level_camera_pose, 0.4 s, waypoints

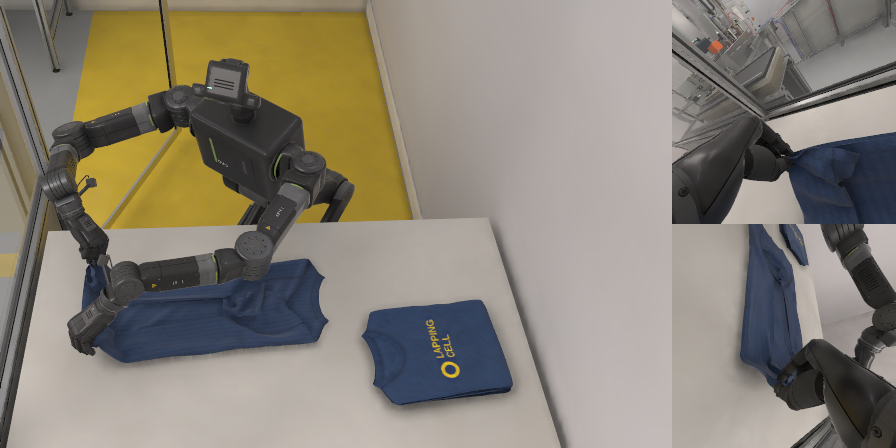R -526 1562 1164, -16 94 -30, 89 1 -45, 0, tips 15 39 124, 16 54 125, 7 46 63, -10 43 55, -22 42 50. L -486 1562 921, -8 100 -5, 83 10 55, 0, tips 14 -42 124, 22 -51 126, 2 -49 126, -13 -47 121, -27 -49 109. Base. Camera 2465, 6 76 65, 100 -8 0
R368891541484594470589501455000t500500500i500500500m500500500r500500500l500500500 L379891480492600495583510555000t500500500i500500500m500500500r500500500l500500500 B500500500

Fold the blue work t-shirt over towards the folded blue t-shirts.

R371887542484594471590502456000t501513495i502486495m500500499 L381887481491599495584511553000t505467482i497521490m503510494
